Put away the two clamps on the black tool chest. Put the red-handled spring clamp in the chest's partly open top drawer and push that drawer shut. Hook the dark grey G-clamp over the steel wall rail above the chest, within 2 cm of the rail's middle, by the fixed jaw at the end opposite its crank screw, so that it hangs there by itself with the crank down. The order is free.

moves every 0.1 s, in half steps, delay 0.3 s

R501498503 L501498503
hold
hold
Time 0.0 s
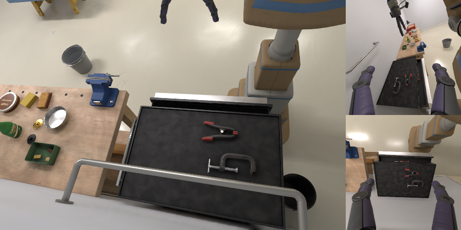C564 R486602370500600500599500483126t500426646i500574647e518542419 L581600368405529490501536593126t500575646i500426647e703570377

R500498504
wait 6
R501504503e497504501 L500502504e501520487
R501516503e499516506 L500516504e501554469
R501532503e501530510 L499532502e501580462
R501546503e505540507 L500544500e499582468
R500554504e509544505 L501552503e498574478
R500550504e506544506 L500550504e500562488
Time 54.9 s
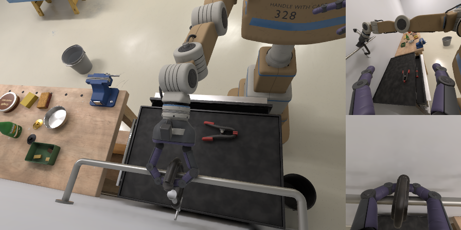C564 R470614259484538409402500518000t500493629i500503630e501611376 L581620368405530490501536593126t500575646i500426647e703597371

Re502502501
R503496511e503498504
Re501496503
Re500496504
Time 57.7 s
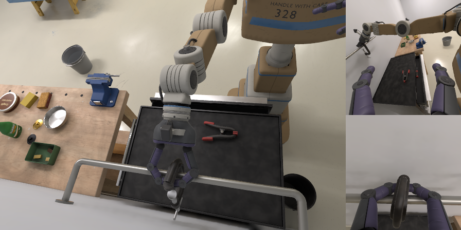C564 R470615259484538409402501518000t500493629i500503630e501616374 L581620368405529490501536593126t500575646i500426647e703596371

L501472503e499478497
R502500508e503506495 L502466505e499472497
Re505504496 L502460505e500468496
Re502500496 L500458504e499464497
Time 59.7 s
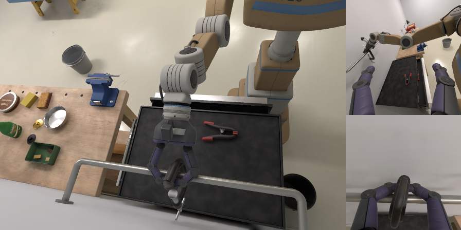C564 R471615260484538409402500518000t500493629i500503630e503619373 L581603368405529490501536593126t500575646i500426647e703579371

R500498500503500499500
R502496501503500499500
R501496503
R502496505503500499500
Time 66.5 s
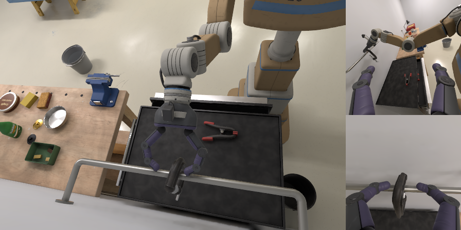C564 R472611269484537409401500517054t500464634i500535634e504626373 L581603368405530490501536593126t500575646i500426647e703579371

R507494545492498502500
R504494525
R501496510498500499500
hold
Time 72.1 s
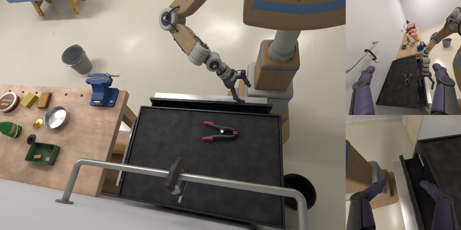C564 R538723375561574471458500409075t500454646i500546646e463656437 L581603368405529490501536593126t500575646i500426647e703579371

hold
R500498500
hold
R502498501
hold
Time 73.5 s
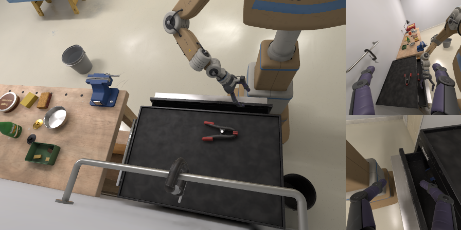C564 R539734375561574472458501409075t500454646i500546646e467660437 L581603368405530490501536593126t500575646i500426647e703579371

R514500583
R514500595i500488501
R513500596i500483501
R513500594i500481501
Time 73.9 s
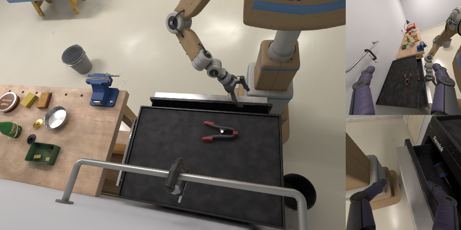C564 R540741382561574471458499409088t500454646i500558646e469663441 L581603368405530490501536593126t500575646i500426647e703579371

R514500587i500481500
R514500583i500482500
R513498571i500484500
R510498553i500485500
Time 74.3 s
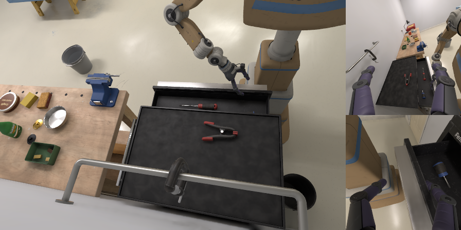C564 R543741399561574472458499409081t500454646i500552646e467660453 L581603369405529490501536593126t500575646i500426647e703579371

R506498531i500487499
Ri500490499
Ri500493499
R504498505i500495500
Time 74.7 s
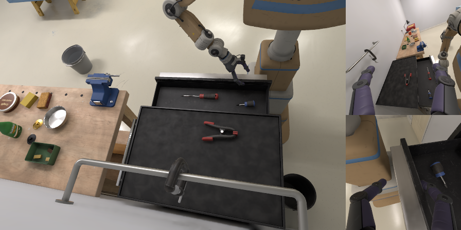C564 R544741411560574472458499409072t500454646i500542647e466657460 L581603369405529490501536593126t500575646i500426647e703579371

R504496505i500496500
R504480505i500497500
R504462502i500498500
R501434498i500499500
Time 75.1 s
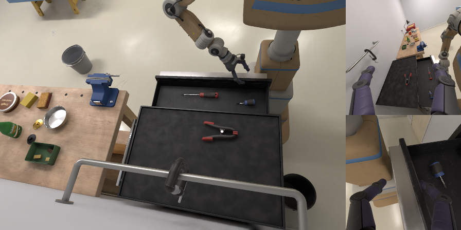C564 R545741412560574471458499409070t500453646i500540646e466657461 L581603368405530490501536593126t500575646i500426647e703579371

R498418492i500499500
R484416466502500501500i500504500
R472428439i500505500
R460450419503498504500i500505500
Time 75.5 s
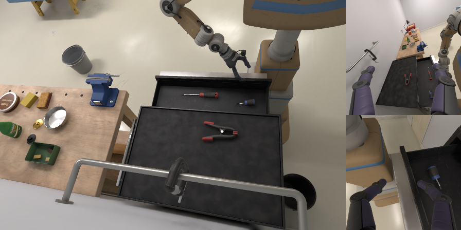C564 R545732411560575472458500409069t500453646i500540646e464654461 L581603369405529490501536593126t500575646i500426647e703579371

R454472409503498504500
R449480401503498506500i500502500
R448482403
R449482401503500506500e502504430
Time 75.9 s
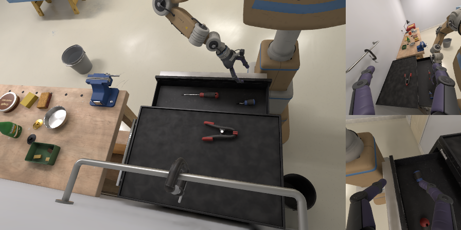C564 R538720398559576473459500409074t500454646i500544646e458647453 L581603368405530490501536593126t500575646i500426647e703579371

R451484402503500506500
R450482400502500508500
R449482401502498505500
R452482405502498505500
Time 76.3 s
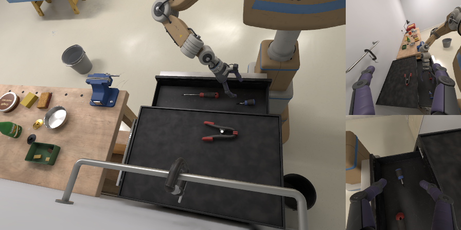C564 R529717381557578475459501409075t500454646i500545646e457647441 L581603369405530490501536593126t500575646i500426647e703579371

R450482404503500506500
R452482405502500508500
R453482406502500508500
R456484414502500508500e529462409
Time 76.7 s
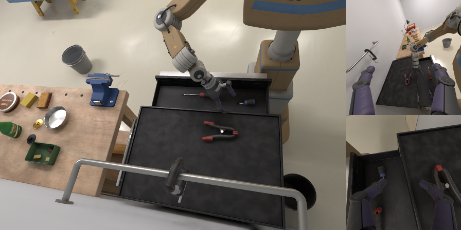C564 R517714357554581477460501408075t500454646i500545646e460648425 L581603368405530490501536593126t500575646i500426647e703579371

R461486422501500507500e529454413
R468488442e526460432
R478490461500500504500e523468449
R487492482
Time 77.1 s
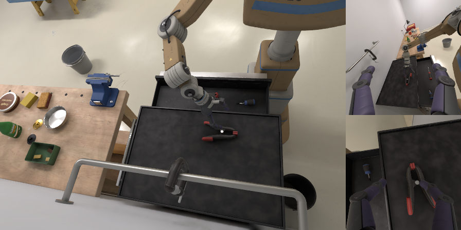C564 R507711339551583479460501408075t500454646i500545646e466644407 L581603368405530490501536593126t500575646i500426647e703579371

hold
hold
hold
hold
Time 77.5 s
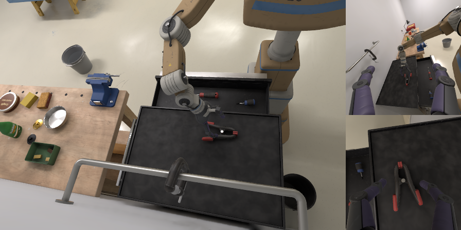C564 R503710331550584479460501408075t500454646i500545646e470637398 L581603368405530490501536593126t500575646i500426647e703579371

hold
R504498502
R504498505
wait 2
R501498503
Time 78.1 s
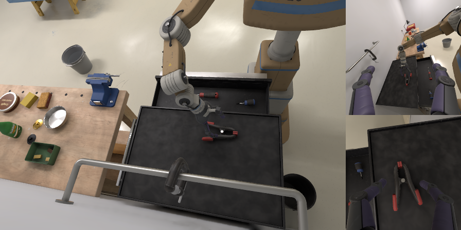C564 R503710331549584479460501408075t500454646i500545646e470637398 L581603368405530490501536593126t500575646i500426647e703579371

hold
R504504502
R504514502
R504528500
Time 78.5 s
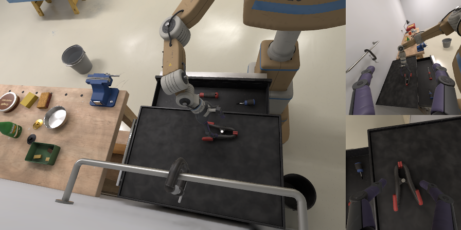C564 R503710331549585479460501408075t500454646i500545646e470637398 L581603369405530490501536593126t500575646i500426647e703579371

R505540498
R507546499499500502500
R505546498
R504542500
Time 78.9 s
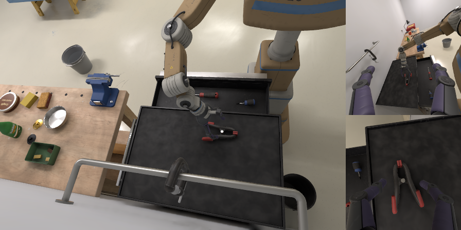C564 R504715331549584479460501408075t500454646i500545646e471639397 L581603369405530490501536593126t500575646i500426647e703579371

R504532500
R504520502499502502500
hold
hold
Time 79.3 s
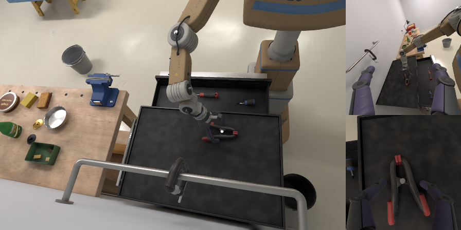C564 R504724330549585479460500408075t500454646i500545646e476642394 L581603368405530490501536593126t500575646i500426647e703579371

hold
hold
hold
hold
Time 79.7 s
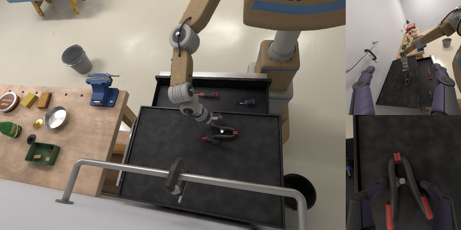C564 R504726330548585479460500408075t500454646i500545646e478643394 L581603369405530490501536593126t500575646i500426647e703579371

hold
R503496504
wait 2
R503496504t500512500i500488500
hold
Rt500511500i500488500
Rt500502500i500497500
Rt500510498i500484497
R503496504t500520495i500471492
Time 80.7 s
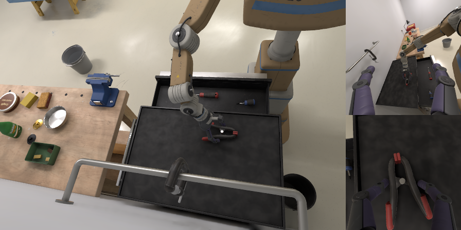C564 R505726330548585479460500409059t500462646i500538647e478643394 L581603368405529490501536593126t500575646i500426647e703579371

Rt500525493i500464488
hold
Rt500526493i500463488
hold
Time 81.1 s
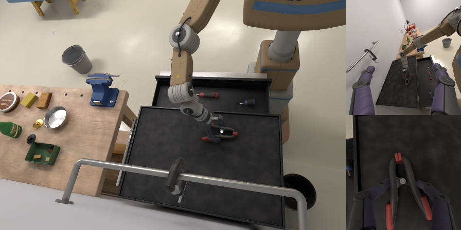C564 R505726330548585479460500409054t500464646i500535646e478643394 L581603368405530490501536593126t500575646i500426647e703579371

hold
R503476504
R502458508
R503442527
R506438551
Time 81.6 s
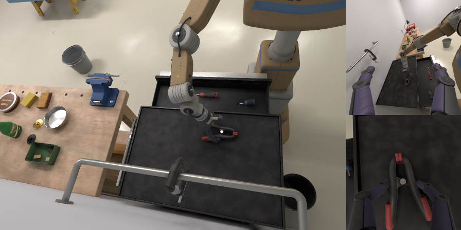C564 R505726330548585479460500408053t500465646i500535646e478643394 L581603368405530490501536593126t500575646i500426647e703579371

R509454583
R513480605501498498500
R515496618e448496595
R515500618e454486591
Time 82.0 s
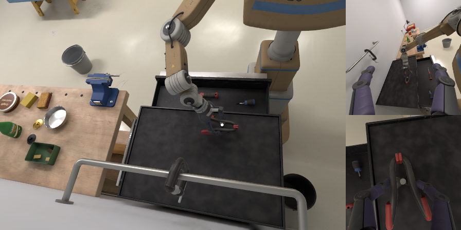C564 R505715336548585478459499409053t500465646i500535646e469642401 L581603368405529490501536593126t500575646i500426647e703579371

R514506620e462482591
R514514612501500498500e472486585
R510542585e488500560
R508570557
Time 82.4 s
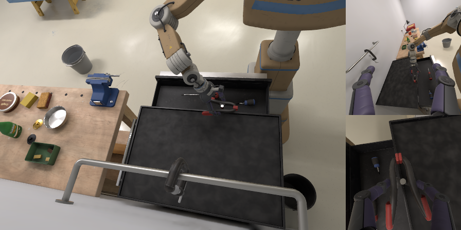C564 R508715359548585478460499408053t500465646i500535646e458641421 L581603369405529490501536593126t500575646i500426647e703579371

R503586527
R503592511
R503592504
R503588504
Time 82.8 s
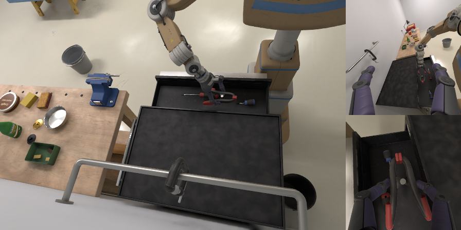C564 R509725374548585479460500408053t500465646i500535646e455641434 L581603369405530490501536593126t500575646i500426647e703579371

R501572503
R501554503
R501540503
R502528501
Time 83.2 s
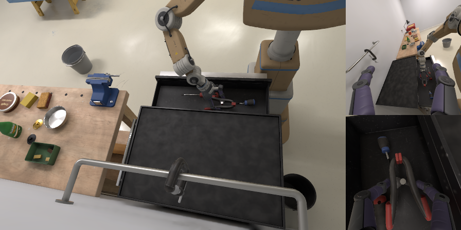C564 R510744375549585479460501408053t500465646i500535646e461651432 L581603368405530490501536593126t500575646i500426647e703579371

R502516501
hold
hold
hold
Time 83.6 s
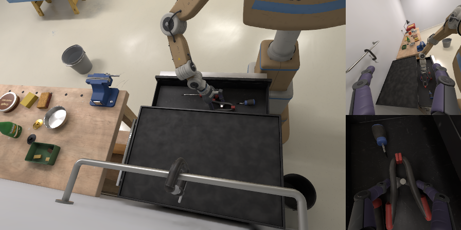C564 R509753375549585479460500408053t500465646i500535646e465657431 L581603369405530490501536593126t500575646i500426647e703579371

hold
hold
R500496500
hold
R500496500
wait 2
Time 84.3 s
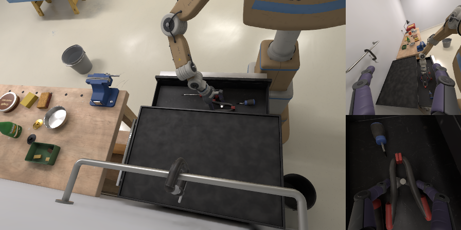C564 R509753375548585479460500408053t500465646i500535646e465657430 L581603368405530490501536593126t500575646i500426647e703579371

Rt500520495i500472492
Rt500507499i500490499
Rt500499500i500501500
Rt500497500i500503500
Rt500495500i500504500
Rt500491500i500508500
Rt500493500i500507500
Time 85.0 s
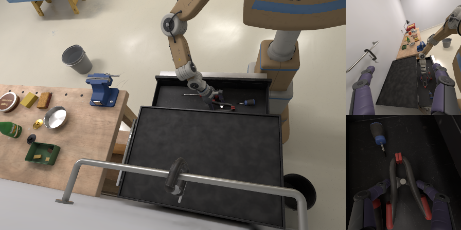C564 R509753375548585479460500408056t500464646i500536647e465657430 L581603369405530490501536593126t500575646i500426647e703579371

Rt500496500i500504500
hold
Rt500501500
R501496503
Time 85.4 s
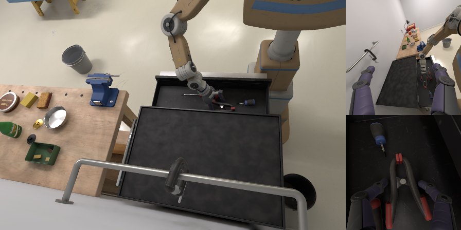C564 R509753375548585479460500408070t500456646i500543647e465657430 L581603369405530490501536593126t500575646i500426647e703579371

R501482503
R502464501
R504442502
R502424501
R502410501
R502402501e468446508
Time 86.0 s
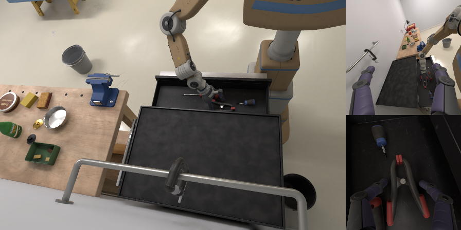C564 R509750375548585479460500408071t500456646i500544647e464655431 L581603368405530490501536593126t500575646i500426647e703579371

R503406504501500498500
R504416502
R502438501
R502454501
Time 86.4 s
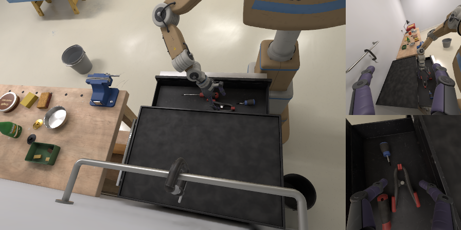C564 R509733374548585478460499409071t500456646i500544647e457646434 L581603369405529490501536593126t500575646i500426647e703579371

R502476501
hold
hold
hold
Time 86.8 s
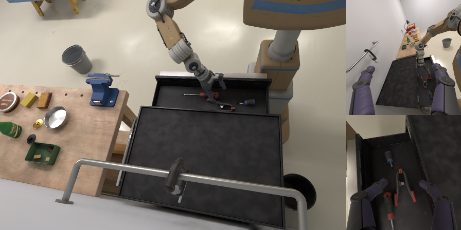C564 R509720375548585479459500409071t500456646i500544647e454639435 L581603369405529490501536593126t500575646i500426647e703579371

R503496504
hold
R507498508t500498500i500502500
R515500522499500497500
R530504541497500496500
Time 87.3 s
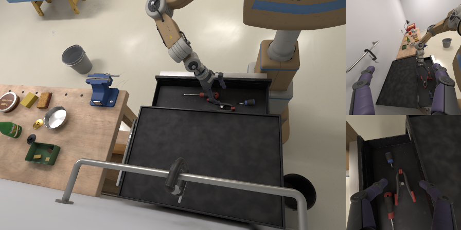C564 R509719374549585479460500409071t500456646i500544647e454639435 L581603368405530490501536593126t500575646i500426647e703579371

R542506562496502495500
R552508576497502494500
R558508586497500494500
R562510591497500494500
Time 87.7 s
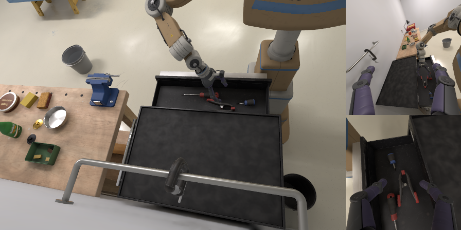C564 R511719377549584479459501409074t500454646i500545647e453638438 L581603368405530490501536593126t500575646i500426647e703579371

R564510592495500493500
R564512592496502491500
R563512594496502491500
R563510594496500491500
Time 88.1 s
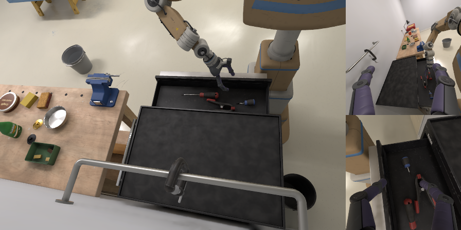C564 R523721395553582476459500409075t500454646i500545647e453636446 L581603369405529490501536593126t500575646i500426647e703579371

R561510593495500493500
R561514588497502494500
R561522588497502494500e527538542
R547538569
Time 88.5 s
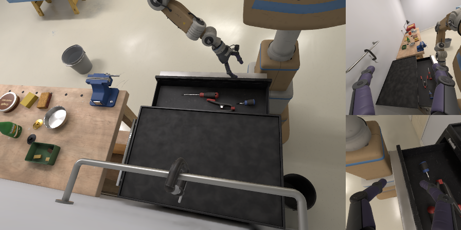C564 R536724414557578474458500409075t500454646i500545647e454638455 L581603369405530490501536593126t500575646i500426647e703579371

R528560540497500496500
R512568507
R498558474
R491538445
